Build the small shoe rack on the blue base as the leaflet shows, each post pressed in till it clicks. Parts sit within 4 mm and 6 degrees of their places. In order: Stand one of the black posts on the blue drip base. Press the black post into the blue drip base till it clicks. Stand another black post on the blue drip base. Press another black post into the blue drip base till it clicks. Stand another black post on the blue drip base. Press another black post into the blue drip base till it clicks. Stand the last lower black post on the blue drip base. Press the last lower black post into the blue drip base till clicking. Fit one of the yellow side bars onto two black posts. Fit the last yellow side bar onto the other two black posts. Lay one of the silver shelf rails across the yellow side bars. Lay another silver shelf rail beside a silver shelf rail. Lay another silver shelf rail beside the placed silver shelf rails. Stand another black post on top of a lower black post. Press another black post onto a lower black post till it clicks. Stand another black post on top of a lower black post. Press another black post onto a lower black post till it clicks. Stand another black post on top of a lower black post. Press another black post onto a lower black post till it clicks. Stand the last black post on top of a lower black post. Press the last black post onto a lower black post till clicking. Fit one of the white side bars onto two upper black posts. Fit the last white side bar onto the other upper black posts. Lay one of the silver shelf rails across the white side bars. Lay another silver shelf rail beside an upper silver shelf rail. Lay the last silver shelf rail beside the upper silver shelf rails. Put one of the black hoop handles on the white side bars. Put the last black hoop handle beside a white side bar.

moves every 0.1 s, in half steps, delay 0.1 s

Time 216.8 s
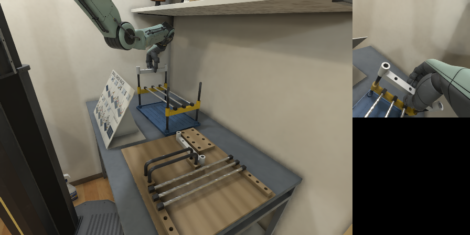C527 R466565540499600501445498584034t520530649i531582650m508582650r487549579e445513442

R498474495504502502500
R496478489507504503500
R499480478515508506500
R511476465520512509500t500501500
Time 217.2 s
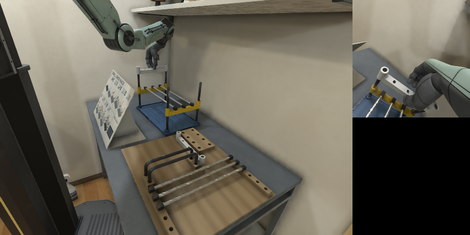C527 R465560539498600504446495584034t520530649i531582650m508582650r487548579e444515440

R531474448521518511500i500499500m500499500
R552472435521522511500t500501500
R565480426519526511500i500499500
R569492421516528509500
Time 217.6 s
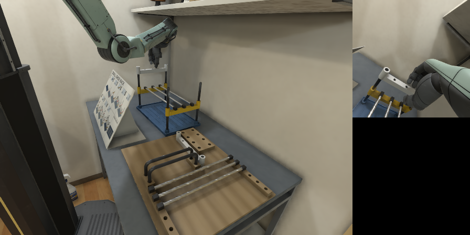C527 R471554529493598521458478588032t520530649i531582650m508581650r487548579e442524426

R566502418512528507500
R565508415510530507500
R561516415507530505500
R557522414502530505500
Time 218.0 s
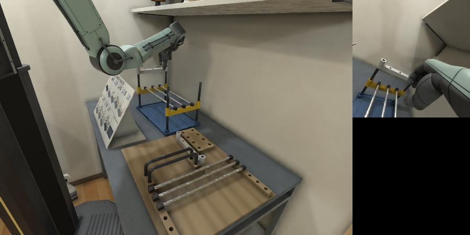C527 R488554509493594534483466592032t520531649i531581650m508581650r487548579e438532407

R553526414500530504500
R550530415500530504500
R546534413498530504500
R545538413497532503500
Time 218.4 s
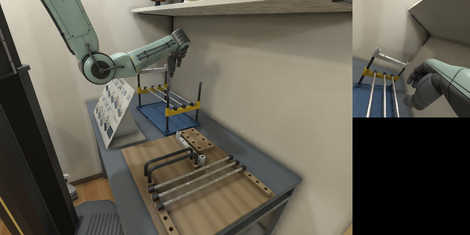C527 R498559493497593536502464593032t520531649i531581650m508581650r487548579e434535398

R540540413495532502500
R536542413495530502500
R533546414495530502500
R531550413492532503500
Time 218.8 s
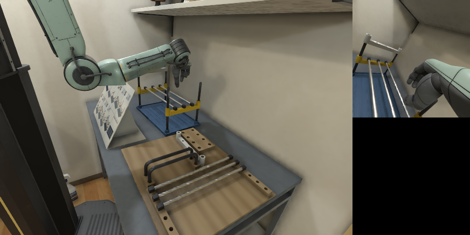C527 R507567474502594534525466591032t520531649i531581650m508581650r487548579e426538390

R527550413492532503500
R524552415490530502500
R522554416490530502500
R520556415490530502500
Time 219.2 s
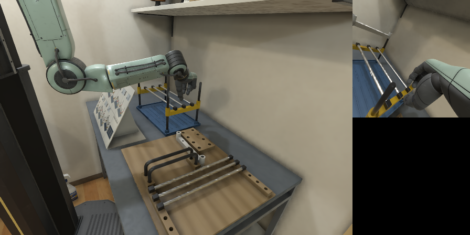C527 R513578454507596529546471584032t520531649i531581650m508581650r487548579e417539385

R515560415490530502500
R514562419490530502500
R511564420490530502500
R508566421489530504500
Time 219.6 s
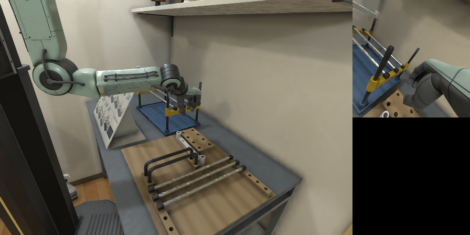C527 R517592434511597520567478571032t520531649i531581650m508581650r487548579e409539383

R505568424489530504500
R503570427490530502500
R500568441490528502500
R498560455490524502500
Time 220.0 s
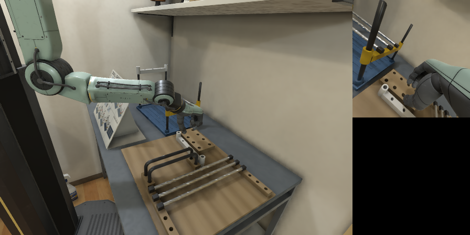C527 R518605419511599513580483557032t520531649i531581650m508581650r487548579e406539383

R499546473491518500500
R499534487493512501500
R500518496
hold
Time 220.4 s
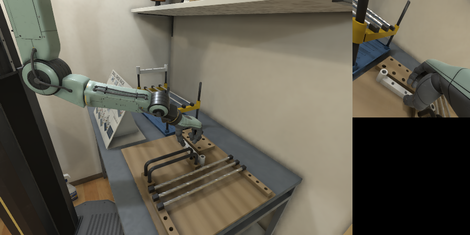C527 R518616412511599506588488546032t520531649i531581650m508581650r487548579e405539383

hold
hold
R500502500
R500508500
R500512500
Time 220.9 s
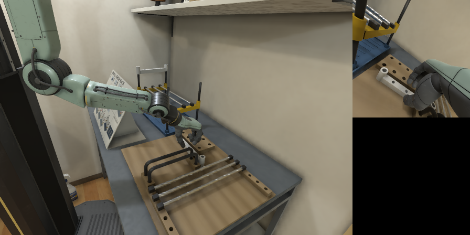C527 R518616411511599505588488546032t520531649i531581650m508581650r487548579e405539383

R502512501
R502510501
R501510498
R499510497
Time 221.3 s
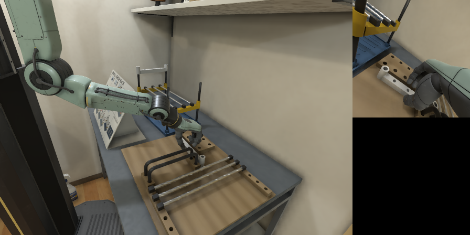C527 R518619412511599505588488546032t520531649i531581650m508581650r487548579e406539383

R496508498
R493504497
R491500496
R491500496500496500500
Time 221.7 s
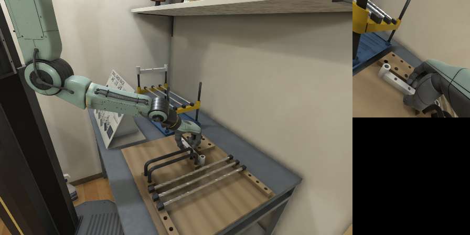C527 R517621411511599506588488546032t520531649i531581650m508581650r487548579e406539383

R493500497500492500500
R493502495500488500500
R492502494500486500500
R492502494500486500500
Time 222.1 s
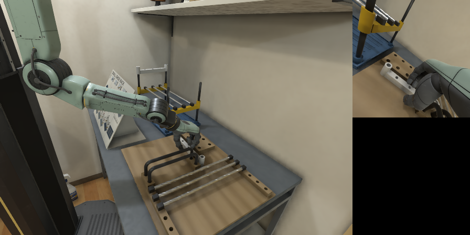C527 R516620410511599506585487552032t520531649i531582650m508582650r487548579e405539383

R493502497500486500500i500499500
R494502498499490502500m500498500
hold
Rm500497500
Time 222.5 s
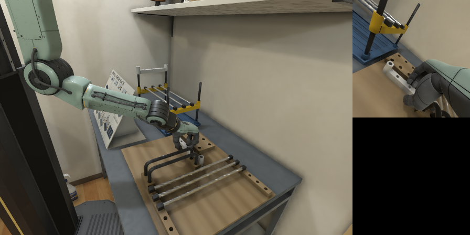C527 R515620409510599507580487559033t520531649i531582650m508583650r487548579e406539383

Ri499498500m500497499
hold
R498500499t500502500
R500498500t500507499i500497499m500496499r500500499
R502496501500502500500t500502500i501499500m500498500r500500501
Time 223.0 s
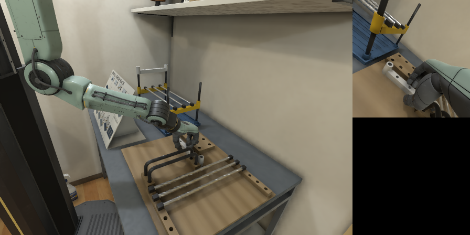C527 R514620409510599507580488559030t520532649i530580650m508582650r487548579e406539383

R504496502502506496500m500498500
R505500504504508495500r500500501
R507502505505510493500
R508502506503512493500t500499500
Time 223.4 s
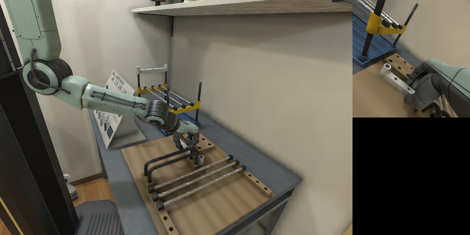C527 R515620410513599509582485555027t520533649i531580650m508579650r487548580e405539383

R506502507503512493500m500501500
R505502504504508495500
R501504503503504497500
R502506501501502498500
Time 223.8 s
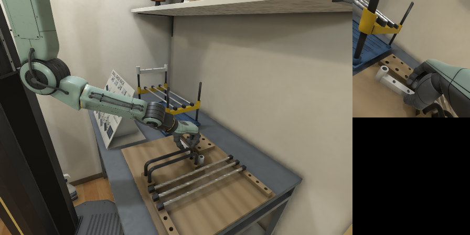C527 R517620411518598510585480548028t519533649i531580650m508580650r487548580e403539383

R500510500
R500510500
R500510500
R500510500
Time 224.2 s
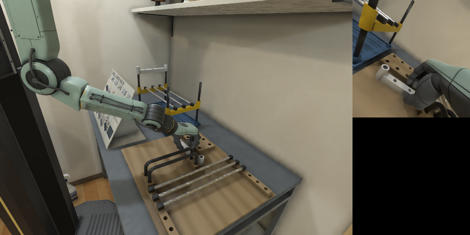C527 R517622411518598510585479548028t519533649i531580650m508580650r487548580e404539383

hold
R500500500
hold
hold
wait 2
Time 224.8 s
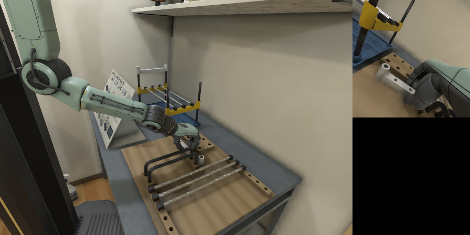C527 R517623411518598510585479548028t520533649i531580650m508580650r487548580e404539383

hold
R500500500500498500500
R500500500500496500500
R500500500500496500500
R500500500500496500500
hold
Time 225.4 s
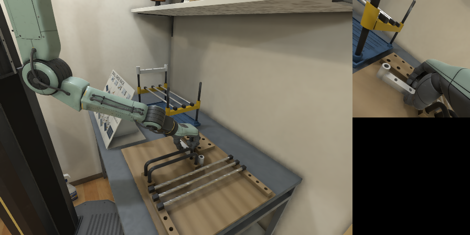C527 R517623411518598510584479549028t520533649i531580650m508580650r487548580e405539383

R501500498
hold
Rt500504500i500495500m500496500
Rt500505500i500494500m500495500
